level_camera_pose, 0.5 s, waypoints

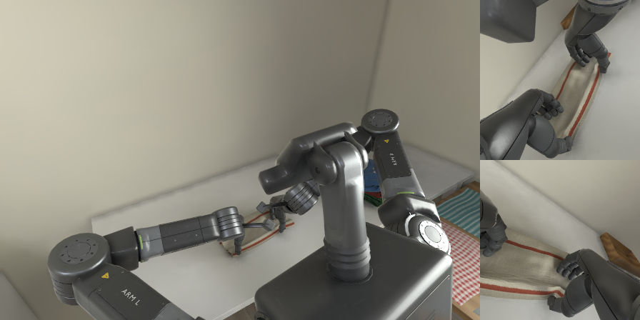R 95 655 676, -2 100 5, -24 -5 97, 45, tips 15 17 124, 21 77 125, 4 77 125, -12 77 122, -27 79 109. L -36 655 594, 0 100 5, -2 5 -100, 47, tips 16 -16 124, 21 -78 125, 4 -78 125, -12 -78 122, -27 -80 109. Base. Camera 675, -2 51 86, 100 5 0
R524664419498600505476495597045t500500500i500500500m500500500r500500500l500500500 L491664399500600505498505400047t500500500i500500500m500500500r500500500l500500500 B500500500

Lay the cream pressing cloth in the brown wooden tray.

R524666419498600505476495597045r500501500 L491665399500600505498505400047m500500499
